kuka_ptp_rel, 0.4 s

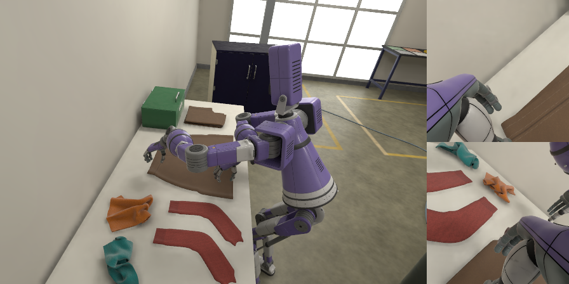R joints 95 -12 -97 120 33 -94 82, 238 217 101, 0 0 -100, 70 71 -1, 49, tips 16 19 124, 21 80 125, 4 84 125, -12 85 122. L joints 107 57 -92 90 50 -62 68, 612 334 94, 0 0 -100, -92 -39 0, 49, tips 16 -18 124, 21 -80 125, 4 -84 125, -12 -85 122. Torso joints 417. Base. Camera -266 1133 991, 46 -70 -54, -80 -59 9

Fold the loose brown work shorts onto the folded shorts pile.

R: PTP_REL {A1 -12.49, A2 1.09, A3 -3.01, A4 -4.92, A5 -12.35, A6 0.40, A7 -5.38}
R: GRIP(60.0)
R: SET_index({index_x 0.0, index_y 0.9, index_z 0.1})
L: PTP_REL {A1 -4.38, A2 -2.26, A3 -1.49, A4 -4.59, A5 -3.38, A6 5.39, A7 2.31}
L: GRIP(60.1)
L: SET_index({index_x 0.0, index_y -1.0, index_z 0.1})
SET_torso({t1 -1.1})
